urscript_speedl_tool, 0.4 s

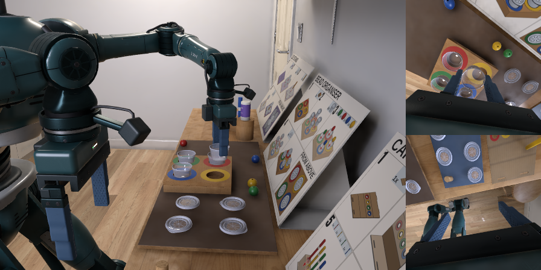R -155 261 406, 1 100 0, -7 1 -100, 110. L 43 334 857, -1 100 0, 25 0 -97, 49. Base. Camera 1240, 0 33 94, 100 0 0

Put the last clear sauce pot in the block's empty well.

speedl(in_tool([0.000, 0.000, 0.000, 0.00, 0.00, 0.00]), a=5) # right
rq_move(0) # right
speedl(in_tool([-0.037, 0.049, 0.048, 0.00, 0.00, 0.00]), a=5) # left
rq_move(145) # left
set_base([0.000, 0.000, 0.000])
